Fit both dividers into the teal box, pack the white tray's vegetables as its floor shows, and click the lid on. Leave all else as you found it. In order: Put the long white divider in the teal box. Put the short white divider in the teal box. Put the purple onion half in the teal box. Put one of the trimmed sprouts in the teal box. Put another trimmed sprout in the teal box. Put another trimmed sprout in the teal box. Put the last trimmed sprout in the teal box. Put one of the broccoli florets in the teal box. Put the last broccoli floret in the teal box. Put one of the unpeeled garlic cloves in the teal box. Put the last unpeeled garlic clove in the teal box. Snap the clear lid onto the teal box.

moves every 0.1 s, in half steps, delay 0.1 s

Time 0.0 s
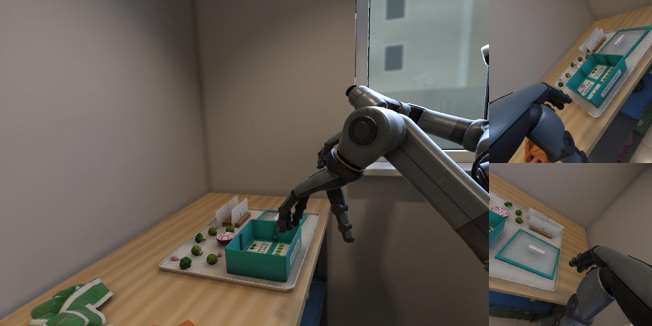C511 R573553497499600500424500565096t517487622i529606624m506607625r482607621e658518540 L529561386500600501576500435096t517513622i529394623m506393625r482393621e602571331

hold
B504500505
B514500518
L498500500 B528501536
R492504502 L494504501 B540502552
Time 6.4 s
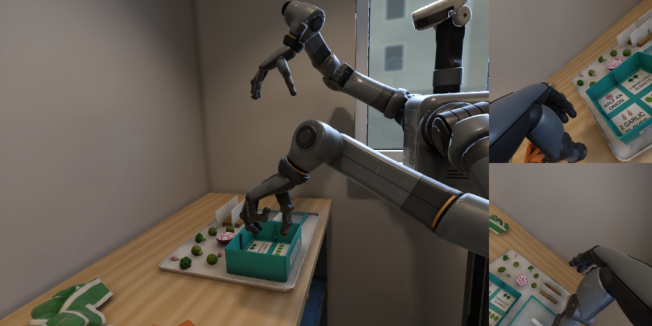C511 R520488477500600499406500535096t517487622i529606623m506607625r482607621e588475538 L506567405498600501593502464041t517487624i526430625m506429625r487460567e590550335

L474510602t500489500m500502500e411502541
L474512602503500503500t500495499i500504499m500505499
R498500502 L475512604t499500500i500501500m500501500
L475512604503502503500t500499500
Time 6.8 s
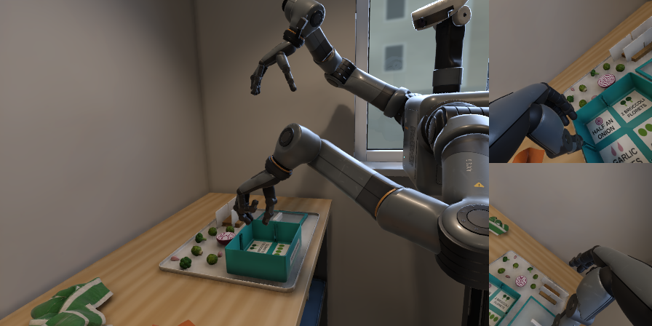C511 R519486477499600499406500535096t517487622i529606623m506607625r482607621e588473537 L499570430497600502593504464023t517475623i525435624m506435624r487460567e566550347

L474510602t501488498i500505499m500504499r500500498
L475510604t500499500i500499500m500499500r500500501
L475512604502500502500t500499500r500500501
L475512606r500500501
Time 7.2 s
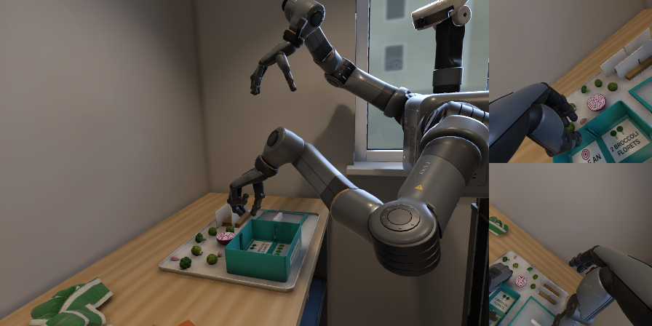C511 R519486477499600500406499535096t517487622i529606623m506607625r482607621e588473537 L494572449496600502593505463015t517469623i525437624m506437624r487460566e555553360

L477512604502502502500i500499500
L477512604
L474512602503502503500
L475512604
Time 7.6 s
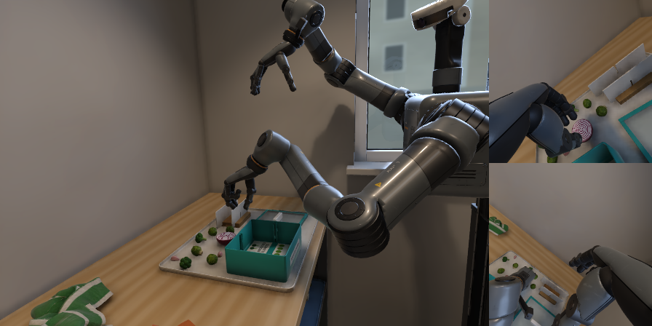C511 R519486477499600500406499535096t517487622i529606623m506607625r482607621e588473537 L489575472495600502592506462022t517472623i525434625m506434624r487460567e545555380

L475512604
L475512606
L475514606502500502500
L476512602503502503500
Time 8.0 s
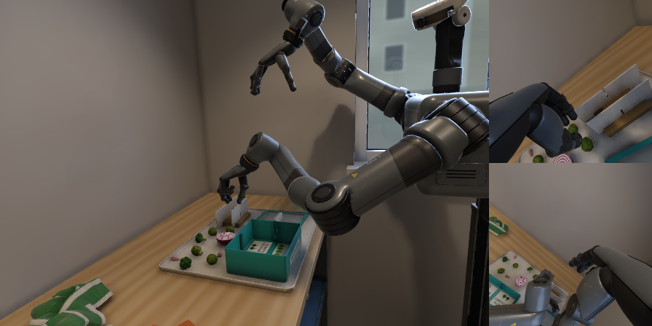C511 R519486477499600500406499535096t517487622i529606623m506607625r482607621e588473537 L483578497493600503592507462022t517472623i525434624m506434624r487460567e540553406

L478512599
L478512593
L482510574502500502500
L490508554
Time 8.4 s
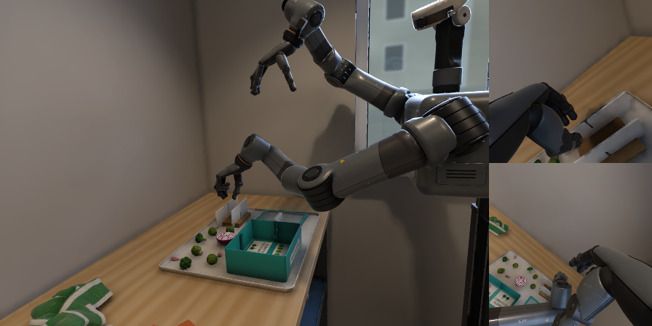C511 R519486477499600499406499535096t517487622i529606623m506607625r482607621e588473537 L478580518492600503592509461022t517472623i525434624m506434624r487460567e541546425

L494504528
L498502509
hold
hold
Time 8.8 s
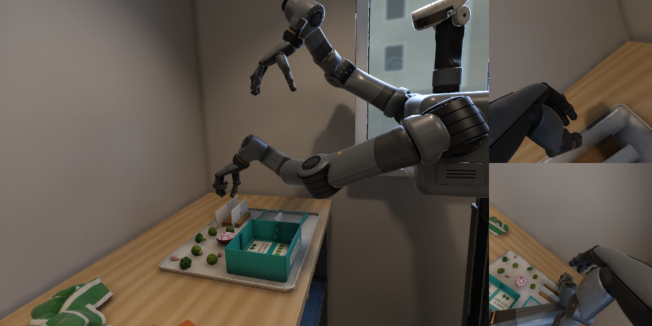C511 R520486477499600499406499535096t517487622i529606623m506607625r482607621e588473537 L476581523491600504592509461022t517472623i525434624m506434624r487460567e542545430

L502518502500502500500
L505538503500504500500e503510493
L504546501
L502542498
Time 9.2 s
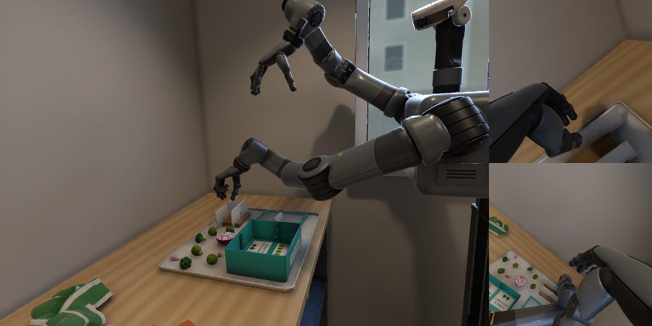C511 R520486477499600499406499535096t517487622i529606623m506607625r482607621e588473537 L477585523491600504591510459022t517472623i525434624m506434624r487460567e543546429

L502532500
L500522500
hold
hold
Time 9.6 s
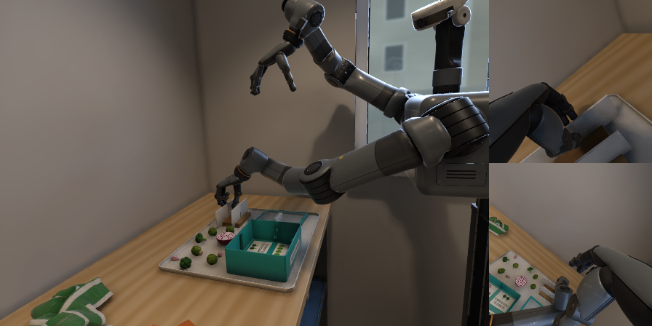C511 R519486477499600499406499535096t517487622i529606623m506607625r482607621e588473537 L477592523491600504591510459022t517472623i525434624m506434624r487460567e544548429

L500500500
L500500500
Lt500498500i500502500m500503500
Lt500496500i500504500m500505500
Lt500496500i500504500
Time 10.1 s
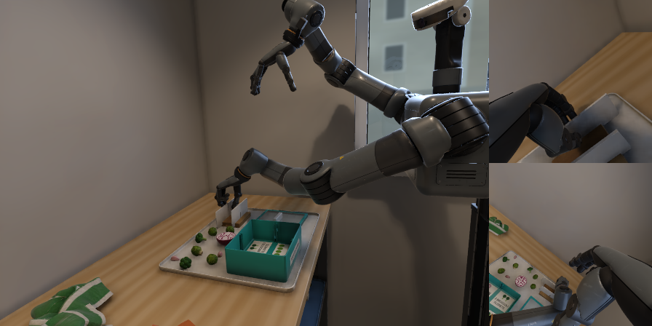C511 R519486477499600499406499535096t517487622i529606623m506607625r482607621e588473537 L477592523491600504591510459020t517471623i525435624m506435625r487460567e544548429

Lt500496500i500504500m500505500
Lt500496500i500505500m500505500
Lm500505500
Lt500497500i500505500m500505500
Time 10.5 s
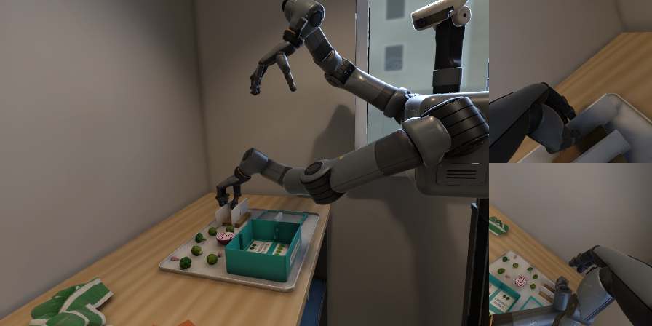C511 R519486477499600499406499535096t517487622i529606623m506607625r482607621e588473537 L477592523491600504591510459008t517466623i525441625m506442625r487460567e544548429

Lt500496500i500505500m500505500
Li500505500m500505500
Lt500496500i500505500
Lt500497499i500502499m500502499
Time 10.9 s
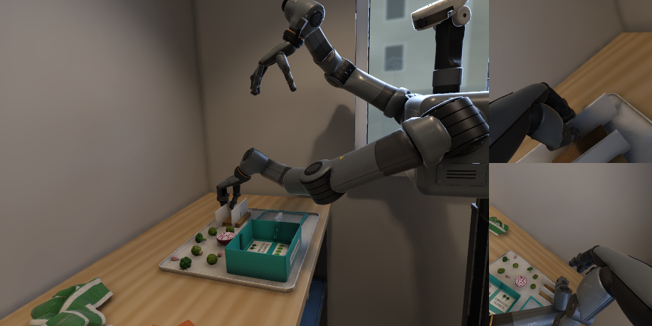C511 R519486477499600499406499535096t517487622i529606623m506607625r482607621e588473537 L477592523491600504591510459001t517464624i524446625m506447625r487460567e544548429

Lt501489496i500505498m500505497r500500498
Lt502481492i499508496m500508495r500500497
Lt503479491i499510495m500509494
L500496500i499511496m500510495r500500497
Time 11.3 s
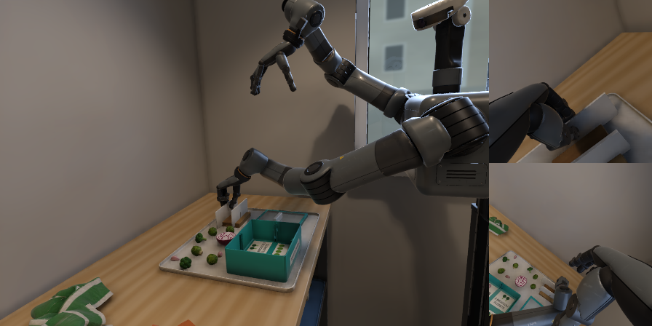C511 R519486477499600499406499535096t517487622i529606623m506607625r482607621e588473537 L477592523491600504591510459000t517461623i524447624m506448624r487460565e544548429

L500482500r500500497
L502462498
L506440488i499511495r500500497
L511424475
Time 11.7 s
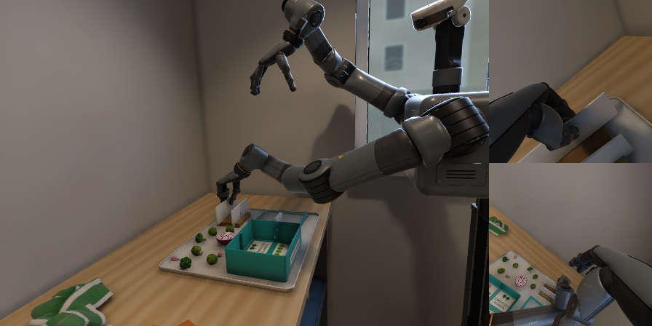C511 R519486477499600499406500535096t517487622i529606623m506607625r482607621e588473537 L477587523491600504591510459000t517461623i524447625m506448624r487460562e543548429

L519428450
L528444426r500499497e480512422
L534464408e487522407
L539482403e499528404
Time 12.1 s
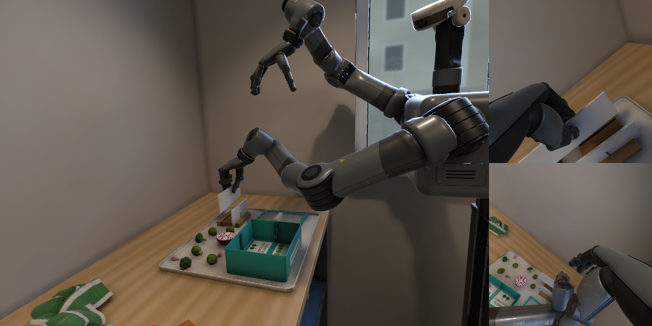C511 R519486477499600499406499535096t517487622i529606623m506607625r482607621e588473537 L482573511491599504591510459000t517461623i524447624m506448624r487459558e539548417

L541492400
L541494400498498500500r500499499
L540494398
L541494400
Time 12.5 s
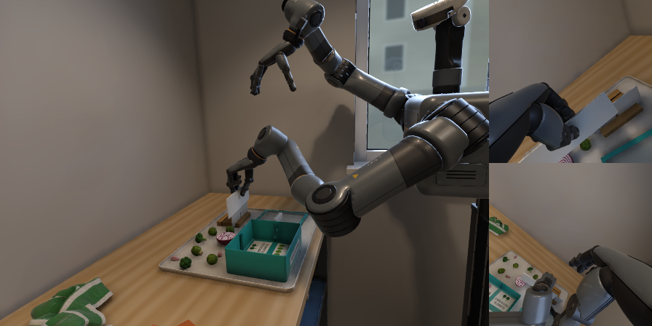C511 R519486477499600499406500535096t517487622i529606623m506607625r482607621e588473537 L491571490490599505591511460000t517461623i524447624m506448624r487458557e541554397

L541496400
L541496400e534504406
L541494400
L541496402
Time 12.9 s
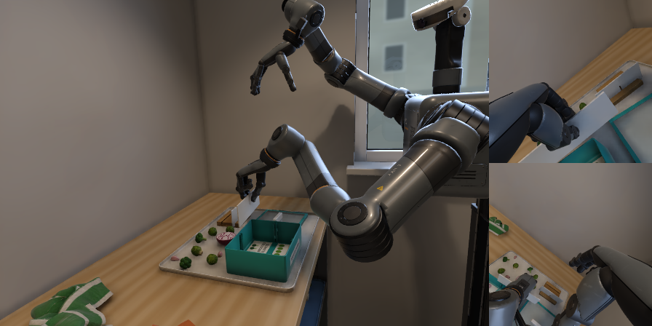C511 R519486477499600499406500535096t517487622i529606623m506607625r482607621e588473537 L499569468490599505591511460000t517461623i524447624m506448624r487458556e547557377

L538498407
L536504414
L525518439
L513530466
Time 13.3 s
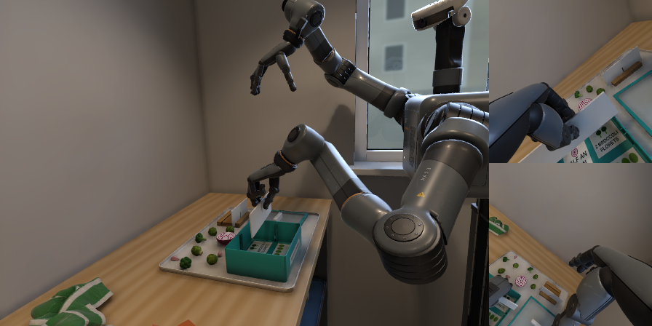C511 R520486476499600499406499535096t517487622i529606623m506607625r482607621e588473537 L508570448491599505591510460000t517461623i524447624m506448624r487458556e562556355

L504522489
L502508498
hold
hold
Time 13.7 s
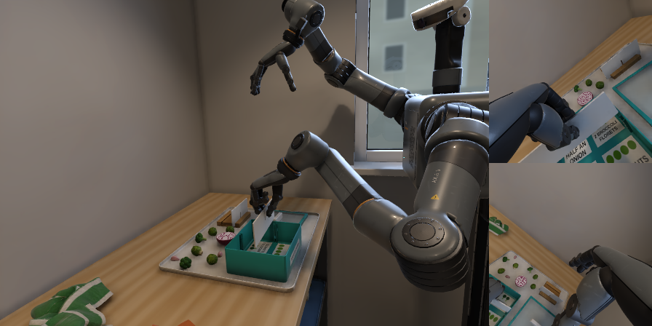C511 R519486477499600499406500535096t517487622i529606623m506607625r482607621e588473537 L508573447491600504591510460000t517461623i524447624m506448624r487458556e564557353

L502502500504504501500
L504506499509506504500
L504510499507506505500
L502512498
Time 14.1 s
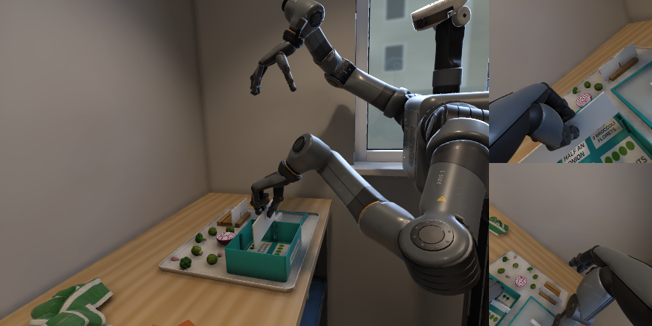C511 R519486477499600499406499535096t517487622i529606623m506607625r482607621e588473537 L509574447490599509590513458000t517461623i524447624m506448624r487458556e566557352

L499510496502500500500
L497508495e505494493
L499508496498500500500
L502510502494500501500
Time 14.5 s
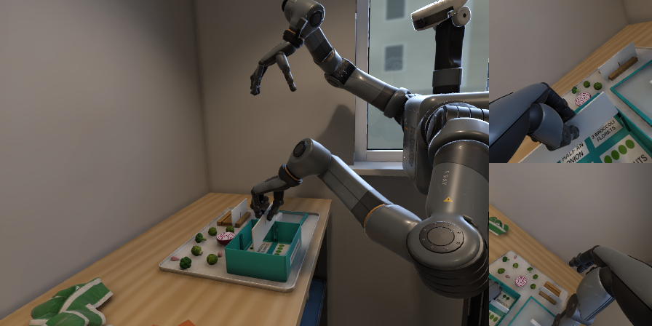C511 R519486477499600499406499535096t517487622i529606623m506607625r482607621e588473537 L508576446489599510590514458000t517461623i524447624m506448624r487458556e569557350

L501514504492500502500
L501516504495500503500
L501518504
L502520502498500500500
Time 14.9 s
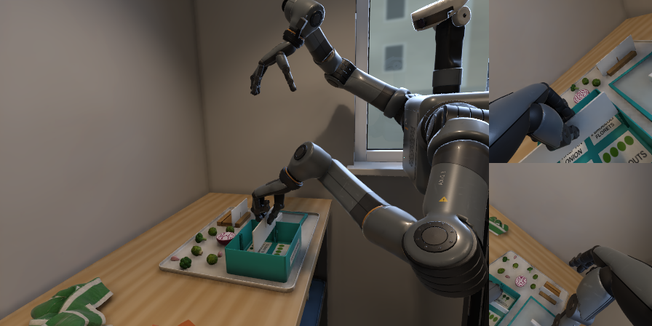C511 R519486477499600499406499535096t517487622i529606623m506607625r482607621e588473537 L509579447488599505589513457000t517461623i524447624m506448624r487458556e568557351

L502514500
L500504500
hold
hold
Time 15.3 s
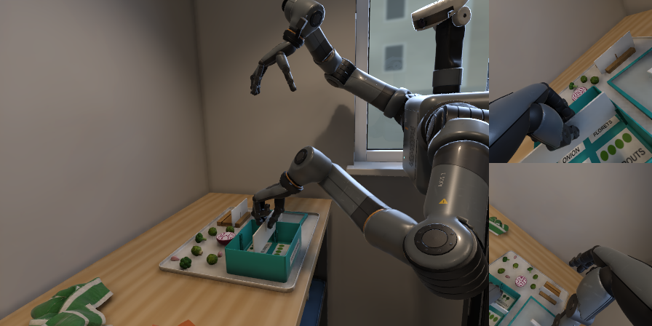C511 R519486477499600499406499535096t517487622i529606623m506607625r482607621e588473537 L509582447488599505589513457000t517461623i524447624m506448624r487458556e568558351

L500516500
L500534500502500500500
L500540502
L500536500
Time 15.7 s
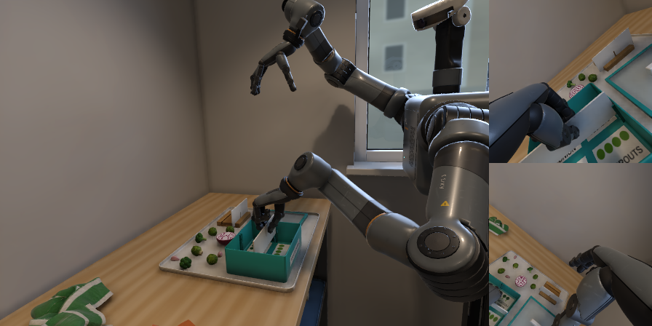C511 R519486477499600499406499535096t517487622i529606623m506607625r482607621e588473537 L509586447488599505589513457000t517461623i524447624m506448624r487458556e570559351

L500530500
L500524500
L500516500
L500510500
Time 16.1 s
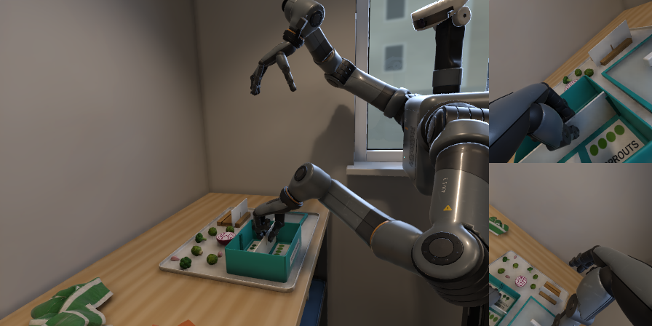C511 R519486477499600499406499535096t517487622i529606623m506607625r482607621e588473537 L509593447488599505589513457000t517461623i524447624m506448624r487458556e572561351

L500506500
hold
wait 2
L500502500t501490497i500505498m500505497
L500500500t500499500i500500501m500501500
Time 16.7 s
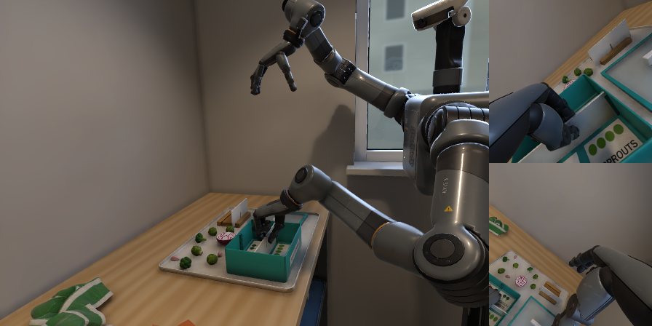C511 R520486477499600499406499535096t517487622i529606623m506607625r482607621e588473537 L509593447488599506589513457000t517461623i524447624m506448624r487458556e573562351

L500498500t500501500i500499500m500499500
L500492500t500501500i500499500m500498500
L500476500t500502499i500498499m500498499
L500456502t500502500i500497500m500497500
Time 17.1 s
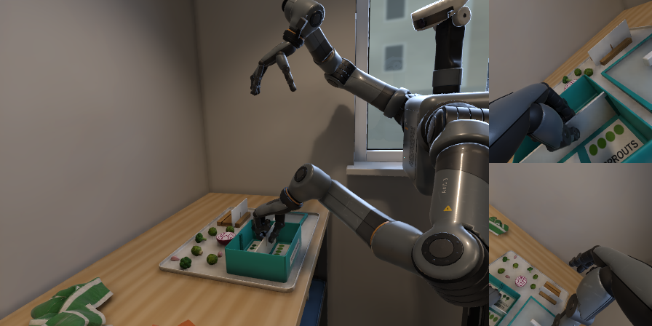C511 R519486477499600499406499535096t517487622i529606623m506607625r482607621e588473537 L509592447488599505589513457002t517464623i524445625m506446625r487458556e572562351

L497436515t500509500i501490500m500489500r500501504
L493430534t500509500i501490500m500489500r500501505e448490534
L484452565500498498500t500506500r500500506e434502562
L475486590r500501506
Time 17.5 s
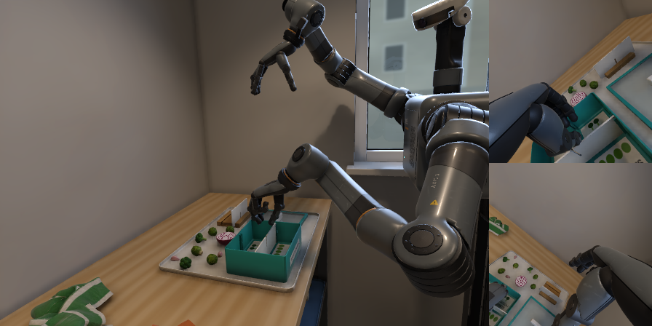C511 R520486476499600500406499535096t517487622i529606623m506607625r482607621e588473537 L507578454488599505590513458020t517472623i525435624m506435624r487459561e562560358

L472502603r500501505
L473504605500498500500
L474504602r500500502
L476506600502498498500
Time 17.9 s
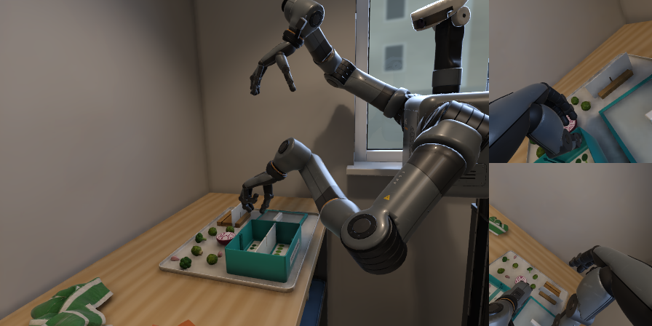C511 R519486477499600499406499535096t517487622i529606623m506607625r482607621e588473537 L502579474489599504590512458022t517472623i525434624m506434624r487460566e552562375

L474506602
L472506603
L473508605500500500500
L474508602e485472594
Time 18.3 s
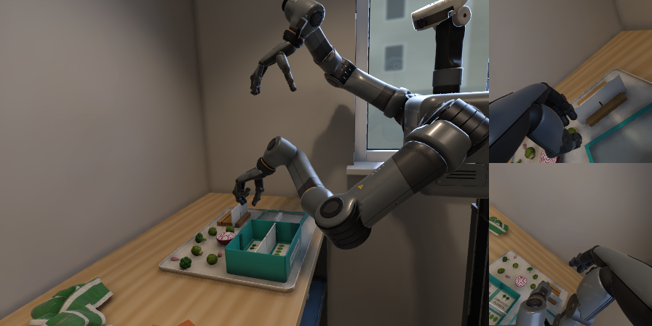C511 R519486477499600500406499535096t517487622i529606623m506607625r482607621e588473537 L496580496490599504591510459022t517472623i525434624m506434624r487460567e546561396

L475506598502498500500e490468591
L477506589502498500500e497470585
L483506570
L486504548502500500500
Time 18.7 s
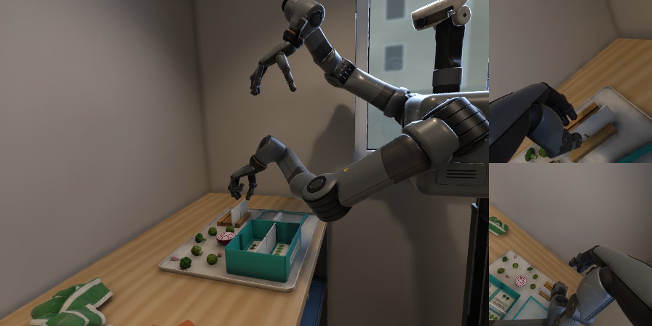C511 R519486477499600499406499535096t517487622i529606623m506607625r482607621e588473537 L491581516491600503591509459022t517472623i525434624m506434624r487460567e543554417

L493504522
L497502507
hold
L500500498
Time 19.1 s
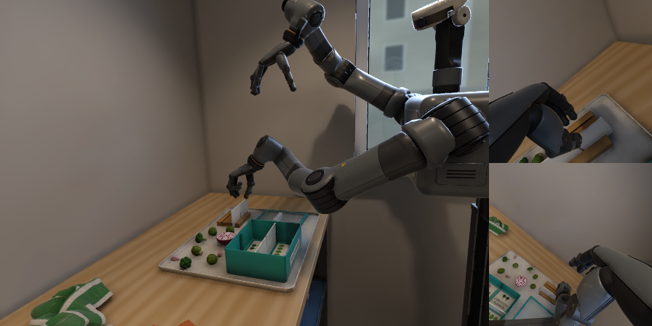C511 R519486477499600499406499535096t517487622i529606623m506607625r482607621e588473537 L490582521491600504591509460022t517472623i525434624m506434624r487460567e544552423

hold
hold
L500516500
L498534500
L498542502
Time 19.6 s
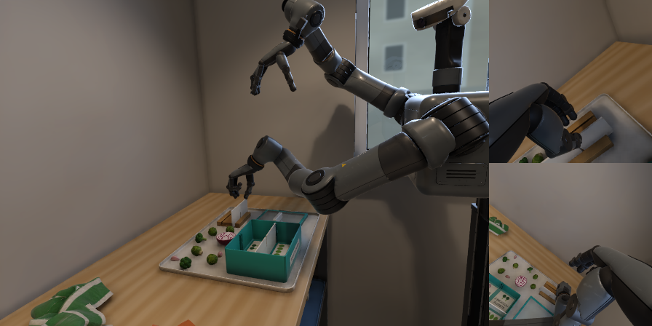C511 R519486477499600499406499535096t517487622i529606623m506607625r482607621e588473537 L490583521491600504591510460022t517472623i525434624m506434624r487460567e544553423

L500538502
L502532500
L502522500
L500510500
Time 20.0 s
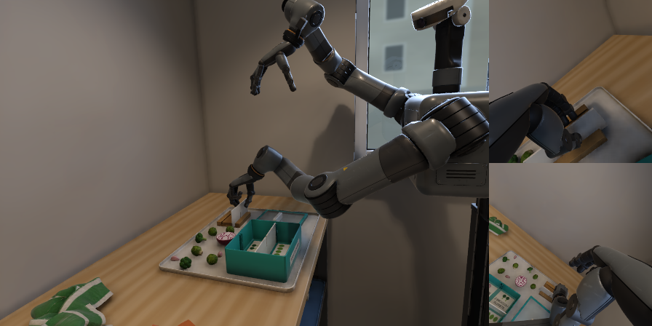C511 R519486477499600499406499535096t517487622i529606623m506607625r482607621e588473537 L489591521491600504591509460022t517472623i525434624m506434624r487460567e546555423

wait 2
Lt500499500i500502500m500502500
Lt500497500i500504500m500504500
hold
Li500504500m500504500
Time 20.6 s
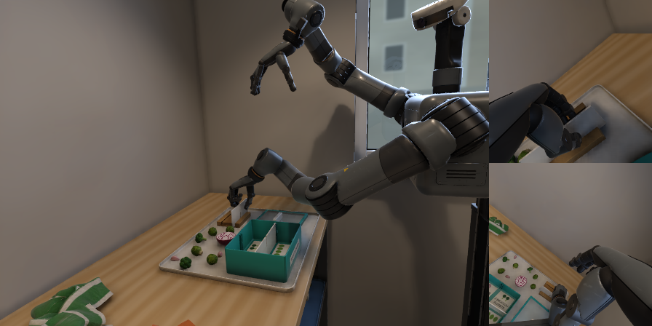C511 R519486477499600499406499535096t517487622i529606623m506607625r482607621e588473537 L489593521491600504591510460019t517471623i525436624m506436624r487460567e546556423

Lt500497500i500504500m500504500
Li500504500m500504500
Li500505500m500504500
Lt500497500i500505500m500504500
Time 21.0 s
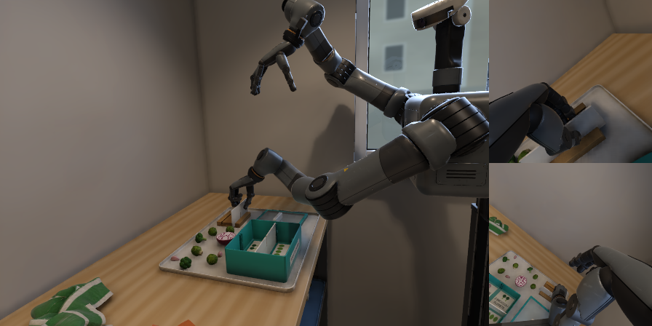C511 R519486477499600499406499535096t517487622i529606623m506607625r482607621e588473537 L489593521491600504591510460011t517468623i525440625m506441624r487460567e546556423

Li500505500m500504500
Lt500497501i500505500m500505500
Lt500497501m500505500
Lt500496500i500503500
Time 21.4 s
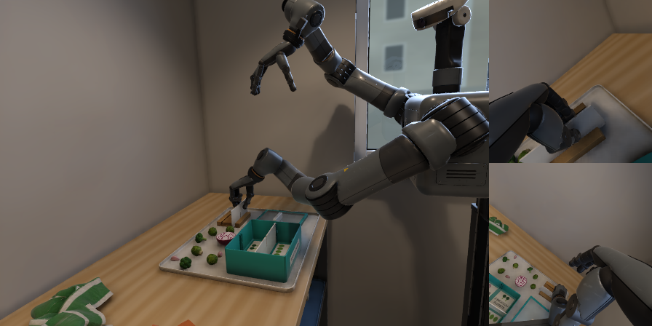C511 R519486477499600499406499535096t517487622i529606623m506607625r482607621e588473537 L489593521491600504591510460003t517465623i524446625m506446624r487460567e546556423

Li500502499m500501499
Lt501488496i499506497m500504497r500500498
Lt502481492i499510495m500508495r500500497
Lt503479491i499511495m500509495
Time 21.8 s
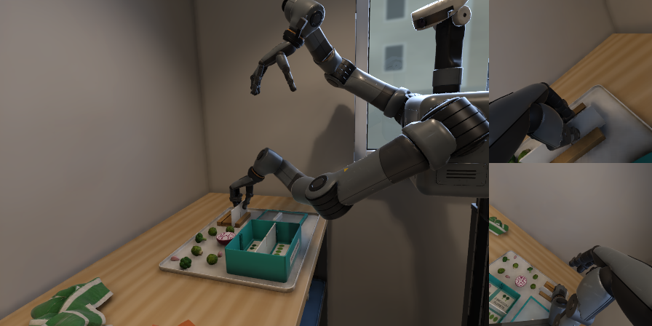C511 R519486477499600499406499535096t517487622i529606623m506607625r482607621e588473537 L489593521491600504591510460000t517463623i524448624m506448624r487460565e546556423

L500496500i499512495m500510495r500500497
L500482500r500500497
L501464496500504500500
L507448484500514500500r500500497
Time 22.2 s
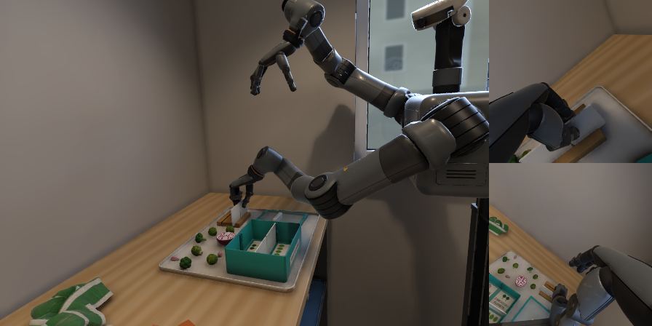C511 R519486477499600499406499535096t517487622i529606623m506607625r482607621e588473537 L489590521491600504591509459000t517462623i524448624m506449624r487459562e546555423

L511442467500524500500e476490450
L515454447500532500500
L518470434500536500500t503480492r500499497
L521480430500538500500
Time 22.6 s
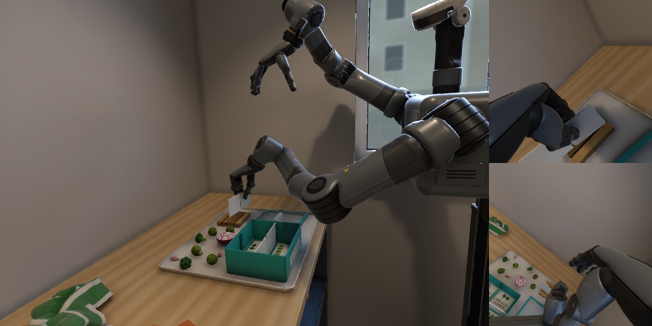C511 R519486477499600499406499535096t517487622i529606623m506607625r482607621e588473537 L492580513492600506581510443000t517462623i524448624m506449624r487459560e542554413

L523484429498538500500
L523484429498540500500
L522484427500540498500r500499499
L520486428500538498500
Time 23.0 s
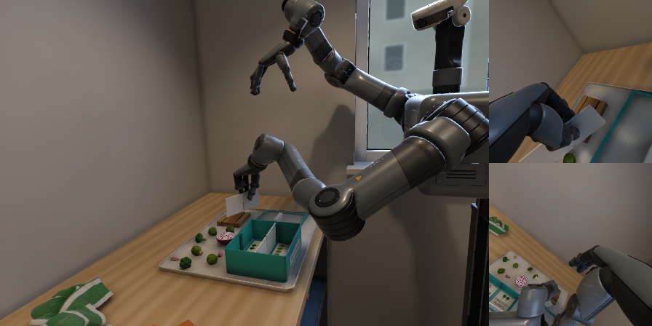C511 R519486477499600499406500535096t517487622i529606623m506607625r482607621e588473537 L496576497493599508562510422000t517462623i524448624m506449624r487458557e542555394

L520486428500538498500
L521486430498538498500
L523486429498538498500e512470427
L523486429500538498500
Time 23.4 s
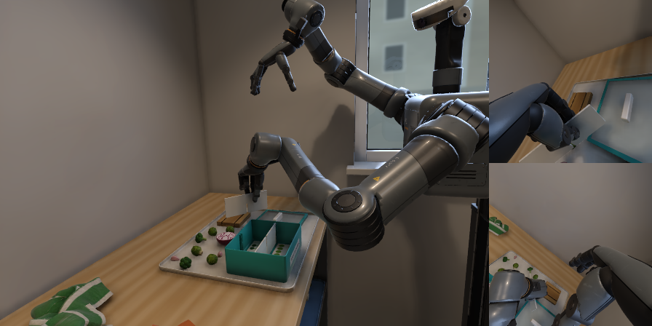C511 R519486477499600499406500535096t517487622i529606623m506607625r482607621e588473537 L501573482496600509538510408000t517462623i524448624m506449624r486458556e544552377

L520484428500540498500
L520486428500538498500
L520486428500538498500
L520486428500538498500
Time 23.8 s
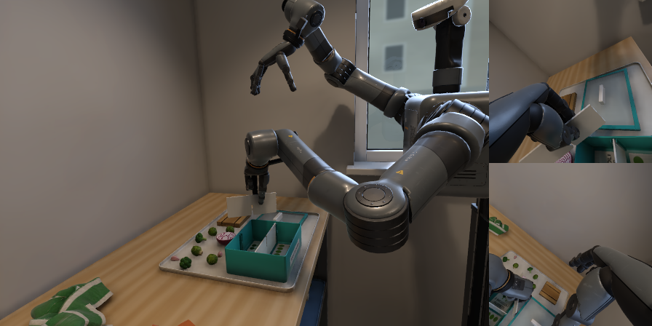C511 R519486477499600499406499535096t517487622i529606623m506607625r482607621e588473537 L506570467498600510511510401000t517462623i524448624m506449624r486458556e548546363

L521484430498538498500
L521484430498540498500
L521488430500538498500
L519502430500538498500
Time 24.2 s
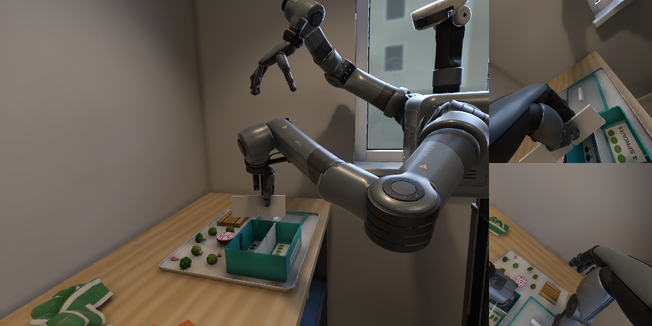C511 R519486477499600499406500535096t517487622i529606623m506607625r482607621e588473537 L510566451501600510483510402000t517462623i524448624m506449624r486458556e553541354

L516516435500536498500
L511530457498526498500
L505538478498516498500
L503528493
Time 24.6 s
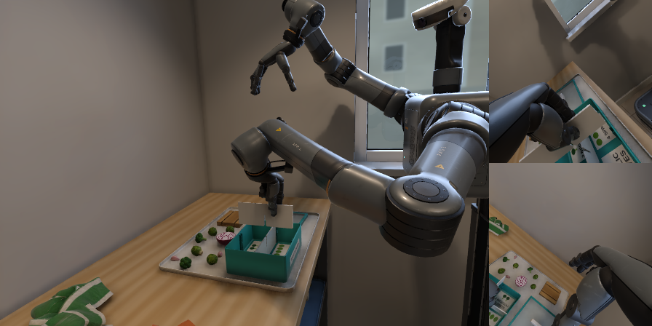C511 R519486476499600499406499535096t517487622i529606623m506607625r482607621e588473537 L514571440503600509461509408000t517462623i524448624m506449624r486458556e557540350

hold
L500500500
hold
L500500500500500498500
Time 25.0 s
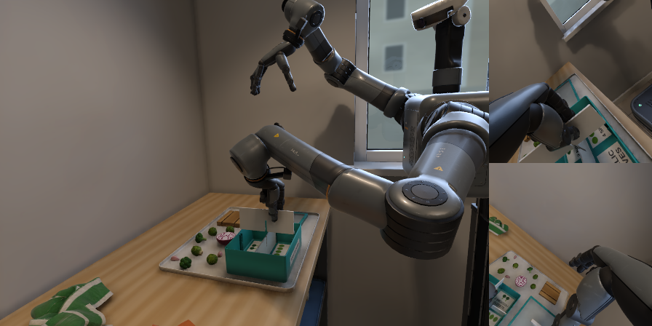C511 R519486477499600499406499535096t517487622i529606623m506607625r482607621e588473537 L514573440504600508460509409000t517462623i524448624m506449624r486458556e557542350

L495502503501500494500
L491506506499500488500
L493510506498500490500
L497512503
